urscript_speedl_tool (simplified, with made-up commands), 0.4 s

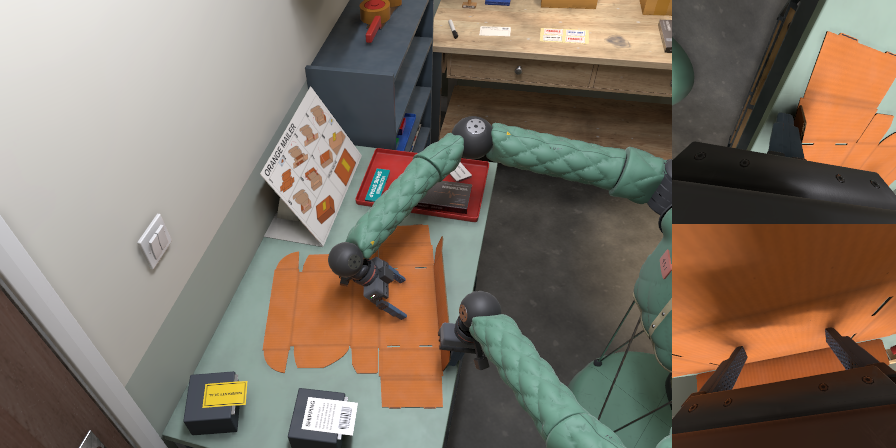R 48 1301 960, 64 76 -3, 5 0 100, 110. L 158 1294 758, -24 97 1, -97 -24 5, 0. Base. Camera 1320, -7 72 69, 100 10 0

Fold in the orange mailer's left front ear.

right: speedl(in_tool([0.000, 0.001, 0.000, 0.00, 0.00, 0.00]), a=5)
right: rq_move(0)
left: speedl(in_tool([-0.027, 0.120, 0.028, 0.25, -0.01, 0.00]), a=5)
left: rq_move(255)
set_base([0.000, 0.000, 0.000])
